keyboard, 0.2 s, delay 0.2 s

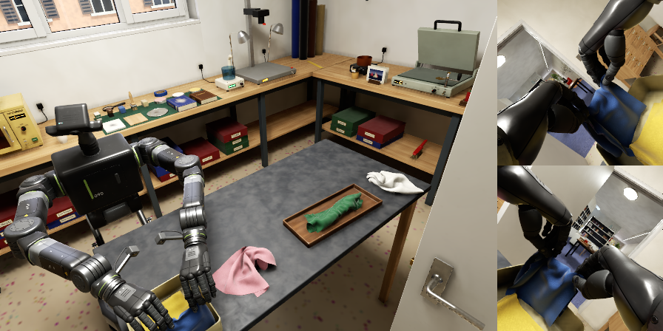R -254 684 386, 52 80 -29, 70 -59 -39, 0, tips 20 48 121, 20 61 128, 5 47 122, -12 52 120, -27 50 109. L -179 684 439, 21 81 -54, 1 55 83, 0, tips 23 -49 121, 23 -60 127, 4 -44 121, -12 -46 119, -28 -49 109. Base. Camera 823, -4 54 84, 100 8 0

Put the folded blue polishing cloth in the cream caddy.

R> a7 f6 s1 k1 l1 L> a7 f5 k1
